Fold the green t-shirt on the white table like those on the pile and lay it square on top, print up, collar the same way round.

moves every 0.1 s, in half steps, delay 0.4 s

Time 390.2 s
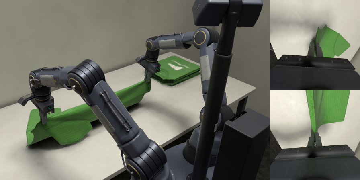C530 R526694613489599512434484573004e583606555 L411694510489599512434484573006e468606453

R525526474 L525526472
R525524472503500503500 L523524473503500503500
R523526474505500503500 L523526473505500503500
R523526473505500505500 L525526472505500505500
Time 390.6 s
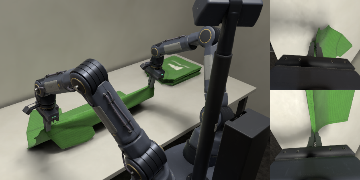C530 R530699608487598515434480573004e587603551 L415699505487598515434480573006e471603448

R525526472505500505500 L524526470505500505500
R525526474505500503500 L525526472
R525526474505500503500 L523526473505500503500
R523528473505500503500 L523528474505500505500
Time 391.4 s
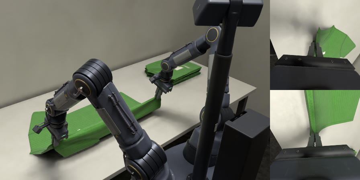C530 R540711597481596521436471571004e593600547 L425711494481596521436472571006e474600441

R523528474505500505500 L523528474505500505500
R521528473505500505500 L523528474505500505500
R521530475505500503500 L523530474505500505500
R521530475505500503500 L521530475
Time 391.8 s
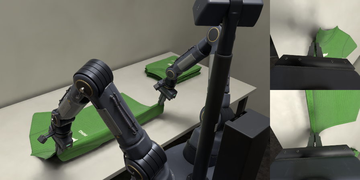C530 R544716593479595523436468570004e594600546 L429717490479595523436469570006e474600440

R521530475505500503500 L521530473503500503500
R523530474505500503500 L521528475505500505500
R523528474505500503500 L523528474505500505500
R523528474505500505500 L521528475505500503500
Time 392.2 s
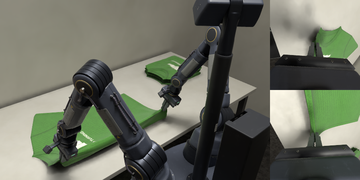C530 R548723588476593527437464569004e591600546 L434723485476594526437465569006e473600440

R523528474e466512512 L523528474503500503500
R525528474503500503500e470514515 L523528473503500503500
R524522478e472514514 L521522475
R518518480502500502500e474514514 L518518478502500502500
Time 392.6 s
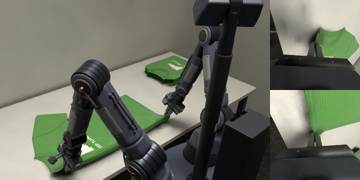C530 R552729583473592529438460568004e582600546 L438729480474592529438461568006e471602443

R513512485e482510510 L513514483
R512510487 L512510487
hold
L503500497
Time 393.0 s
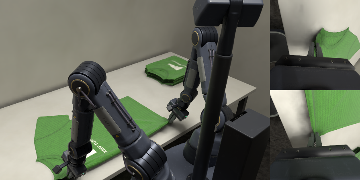C530 R557734578472591531439458568004e576603549 L442734475472591531439459568006e468604446

hold
hold
hold
hold
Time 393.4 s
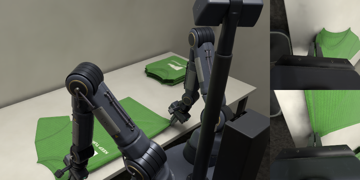C530 R558735577472591531439458567004e574604550 L443736474472591531439458568006e467605446

hold
R502498500500500502522 L500498498500500502520
L502498498
R503496497 L503496497
R505494493 L505494495
R510488488 L510488490
R513482485 L515480484
R517470482 L517470482
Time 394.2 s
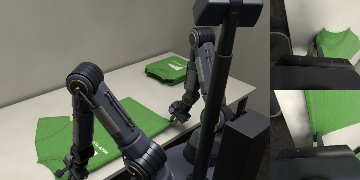C530 R558735577471591531440458568026e575604550 L443735474472591531439458567026e467605447

R516462480500500500506 L517462482500500500507
R513452485 L513454485
R508452492 L508452490
R505468495 L505466495
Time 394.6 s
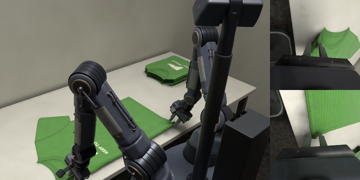C530 R560731574471591531439458567026e580601546 L446732471472591531439458567026e471602442

R502488498 L502486500
hold
hold
hold
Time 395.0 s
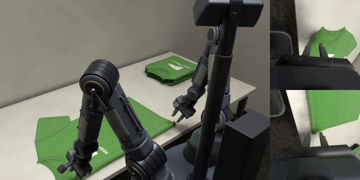C530 R562723572471591531440458567032e593595536 L448723469471591531439458567033e481596432

hold
R495494505500500498503 L495494505500500498500
R487488513497500497506 L487488513497500497505
R477482524495500495500 L478480523495500495500
R472478533492500493512 L472476533492500493511
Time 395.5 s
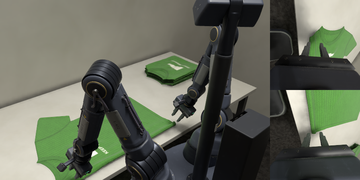C530 R562723572471591531439458567032e593595536 L447723469472591531439458567033e481596432

R462474541490500492500 L464474543492500492500
R455470549490500490505 L458472550490500490516e489504523
R450476552490500490500 L454476553490500490500
R450484552488500490504 L455482555490500490503
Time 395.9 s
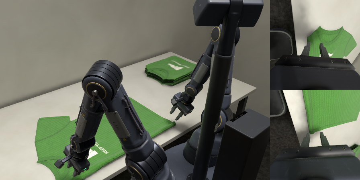C530 R559720576474592529438461568043e596595536 L444721473474592529438462569033e482596431

R448492552488500492500 L452492553490500492500
R448496552490500492504 L453498555490500492503
R448500554492500492500 L453500555490500492500
R450500554492500493503 L454500553490500492503
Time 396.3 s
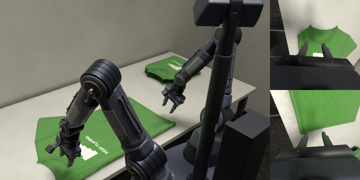C530 R549716586481596522436471571053e595598542 L435716483481596522436471571052e478598437

R451502556492500493500 L452502553492500493500
R449504556490500492504 L451506556492500493503
R449508556490500492500 L451508556490500492500
R449512556492500492503 L451510558490500492503
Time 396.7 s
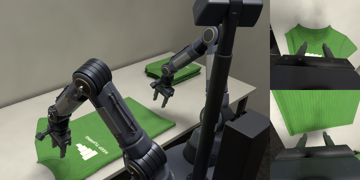C530 R537715598488598514434481573059e586603551 L424715496488598513434482573058e470603447

R451516556492500493500 L453514557492500493500
R448518554492500493500 L453518555492500493500
R455518549492500493500 L459520548492500493500
R464518541495500495504 L466518540495500495500
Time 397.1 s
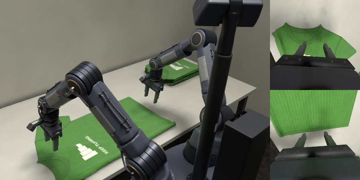C530 R527716608493599508433490574067e575613560 L415717506493599507433490574064e462612459

R474514532495500497500 L474514532495500497500
R482510522497500497500 L482510522498500498503
R490506510 L490506512498500498500
hold
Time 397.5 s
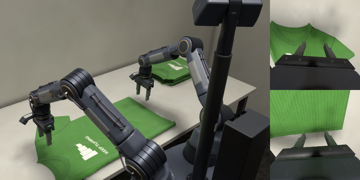C530 R517720619498600502433498574070e565626568 L405721517499600502433498574064e455624469

hold
hold
hold
hold
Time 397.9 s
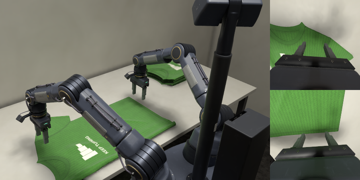C530 R514723623500600500433500574070e561631570 L401723521500600499433501574067e453630473

R502502500 L502502498
R502508498 L502508498
R502514498 L501514496
R501518496 L501518496
R503524497 L501524496
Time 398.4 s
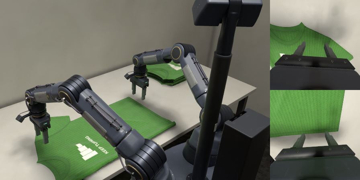C530 R514723623500600500433500574070e561631570 L402723521500600499433501574067e453630473

R503530497 L501528496
R503530497 L502530498
R502532498 L502530498
R502530498 L502530498
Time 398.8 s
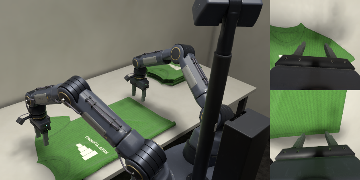C530 R514727623500600500433500574070e561632571 L402727520500600499433501574067e452631473

R502530498 L502528498
R502526498 L502526500
R502524500 L502522500
R500516500 L500516500
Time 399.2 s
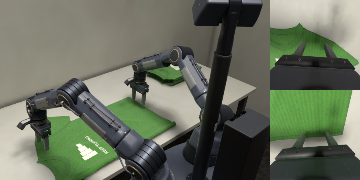C530 R514734623500600500433500574070e560636572 L401734520500600499433501574067e451635474

R500510498 L502510498
R502504498 L502506498
hold
hold
